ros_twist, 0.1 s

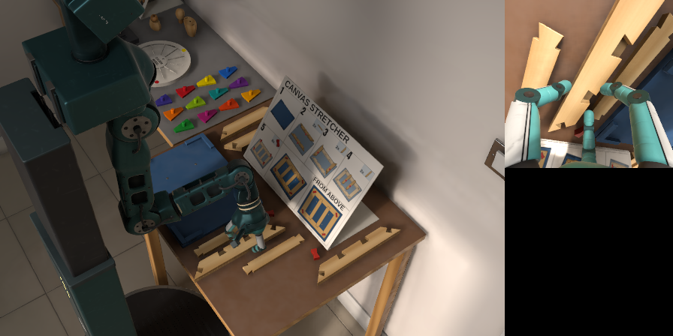R 309 -87 22, 0 15 -99, 1 99 15, 54, tips 0 -40 153, 25 14 153, -33 19 152. Base. Camera -227 -881 1457, 37 53 -76, 82 -57 0

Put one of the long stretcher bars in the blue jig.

twist: {linear: {x: 0.000, y: 0.000, z: 0.000}, angular: {x: 0.00, y: 0.00, z: 0.00}}
gripper: {position: 0.039}
thumb: {thumb_x: 0.000, thumb_y: 0.039, thumb_z: -0.010}
index: {index_x: -0.045, index_y: -0.023, index_z: -0.020}
middle: {middle_x: 0.050, middle_y: -0.030, middle_z: -0.010}
cmd_vel: {linear: {x: 0.000, y: 0.000}, angular: {z: 0.00}}
